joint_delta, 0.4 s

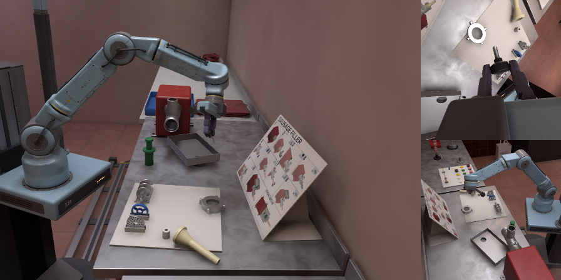R joints -30 37 -5 74 -57 92 17, 612 172 1071, 15 -51 -85, -21 -85 48, 29. Torso joints 501. Base. Camera 926 -817 1487, -28 88 -39, 94 33 7

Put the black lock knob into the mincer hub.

R424427555523442581181471 B500500500
